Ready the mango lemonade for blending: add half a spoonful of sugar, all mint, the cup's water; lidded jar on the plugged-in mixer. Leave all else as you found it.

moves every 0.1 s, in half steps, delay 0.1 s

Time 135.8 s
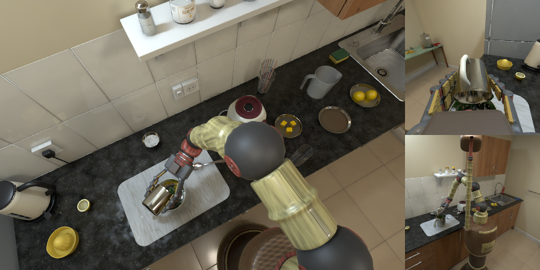C565 R444709279445541427420500560078e518594280

R487478476529498477500
R487480478529498477500
R486482479529500477500
R487484478531500478500
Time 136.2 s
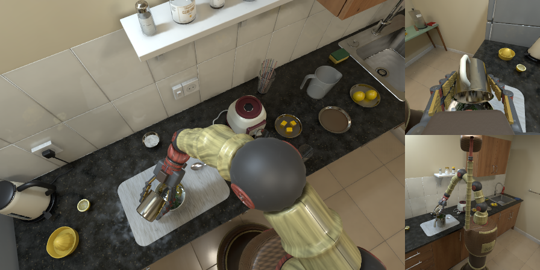C565 R440706275453562437420500560078e519584269

R487484476530500479500
R487484476529500478500
R489488477529500477500
R489488481529500477500
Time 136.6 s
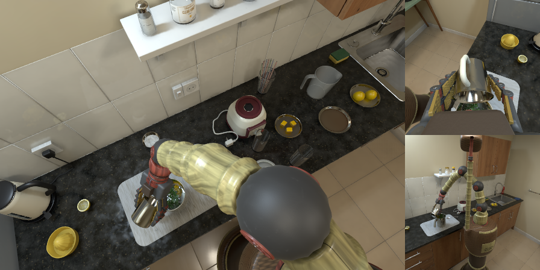C565 R437703269467584456420500560078e519572252

R489488481529498477500
R489488481531498478500
R487490480530500479500
R480494477529500478500
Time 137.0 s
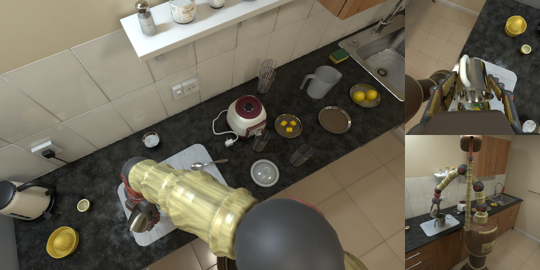C565 R433702265482596477420500559078e517568242

R470500476529500478500
R453506472530498479500
R443512467532496480500
R436516466532496480500
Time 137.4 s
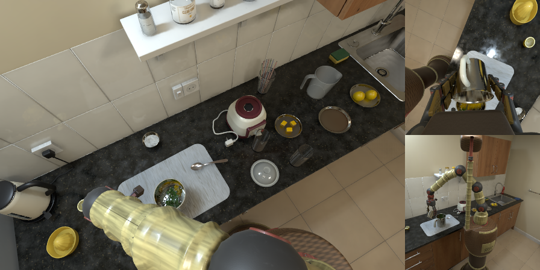C565 R423703260499600499418499558078e506572234

R435518465530498479500
R433516464530498479500
R435516465532496480500
R434520467531496482500
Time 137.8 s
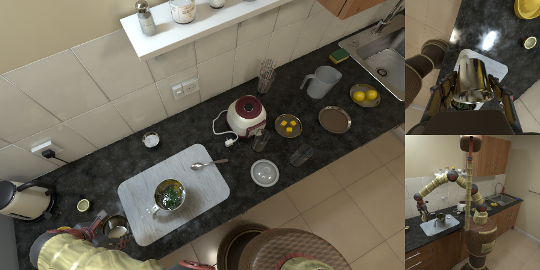C565 R409707253513597520417500556078e492581227

R434526467531496482500
R435540470529496481500
R439558470527496482500
R450578475520496487500
